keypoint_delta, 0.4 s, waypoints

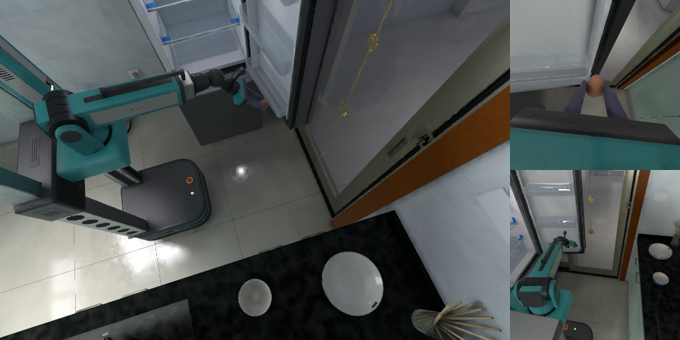R -15 981 729, 70 71 3, 14 -10 -98, 40. Camera 1875, -5 93 37, 100 5 0

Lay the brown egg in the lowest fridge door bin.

R488514602482496534508497551
